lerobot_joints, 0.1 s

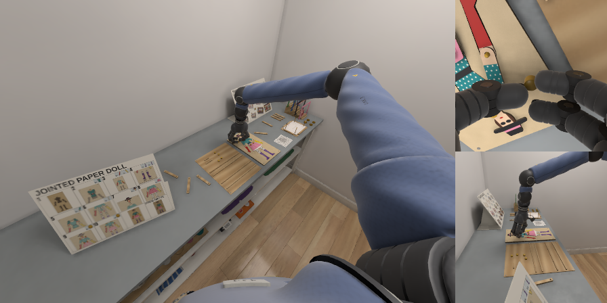R joints 96 34 -117 82 -62 0 53, 925 -279 42, 17 -2 -99, 8 100 -1, 3, tips 0 -14 159, 15 12 161, -15 9 159. Torso joints 716. Base. Camera 138 -25 732, 70 -16 -69, -22 -97 0
{"j1.pos": 96.3, "j2.pos": 34.1, "j3.pos": -116.6, "j4.pos": 82.0, "j5.pos": -62.3, "j6.pos": -0.1, "j7.pos": 53.3, "grip.pos": 2, "thumb_x.pos": 0.0, "thumb_y.pos": -14.5, "thumb_z.pos": 158.8, "index_x.pos": 15.2, "index_y.pos": 12.5, "index_z.pos": 160.7, "middle_x.pos": -15.2, "middle_y.pos": 8.8, "middle_z.pos": 158.7, "t1.pos": 716.5, "forward.pos": 0.0, "left.pos": 0.0, "turn_left.pos": 0.0}

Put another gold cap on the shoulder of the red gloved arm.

{"j1.pos": 95.5, "j2.pos": 33.4, "j3.pos": -117.5, "j4.pos": 75.7, "j5.pos": -61.0, "j6.pos": 2.1, "j7.pos": 48.6, "grip.pos": 0, "thumb_x.pos": 0.0, "thumb_y.pos": -10.9, "thumb_z.pos": 156.9, "index_x.pos": 15.2, "index_y.pos": 8.1, "index_z.pos": 158.6, "middle_x.pos": -15.2, "middle_y.pos": 9.3, "middle_z.pos": 159.3, "t1.pos": 717.5, "forward.pos": 0.0, "left.pos": 0.0, "turn_left.pos": 0.0}
